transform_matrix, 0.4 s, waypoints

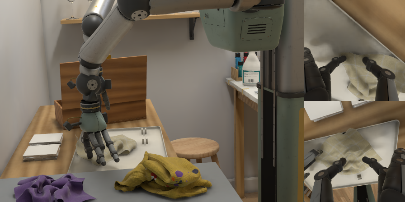R 514 -146 105, 1 0 -100, -31 -95 -1, 40, tips 0 -30 145, 23 98 133, 0 28 146, -23 103 129. L 545 21 23, 0 0 -100, 37 -93 0, 40, tips 0 30 145, 23 -103 129, 0 -28 147, -23 -102 130. Base. Camera 666 1471 511, -21 -95 -22, -97 22 -5
right matrix: 0.951 -0.309 0.011 0.514 -0.309 -0.951 0.005 -0.146 0.009 -0.008 -1.000 0.105; gripper: 0.040; thumb: 0.000 -0.030 0.145; index: 0.023 0.098 0.133; middle: 0.000 0.028 0.146; ring: -0.023 0.103 0.129
left matrix: 0.928 0.373 -0.003 0.545 0.373 -0.928 0.003 0.021 -0.002 -0.004 -1.000 0.023; gripper: 0.040; thumb: 0.000 0.030 0.145; index: 0.023 -0.103 0.129; middle: 0.000 -0.028 0.147; ring: -0.023 -0.102 0.130
base: 0.000 0.000 0.000

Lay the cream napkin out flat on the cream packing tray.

right thumb: 0.000 -0.029 0.145; index: 0.023 0.102 0.129; ring: -0.023 0.102 0.129
left matrix: 0.928 0.374 -0.003 0.545 0.374 -0.928 0.003 0.021 -0.002 -0.003 -1.000 0.019; ring: -0.023 -0.103 0.128
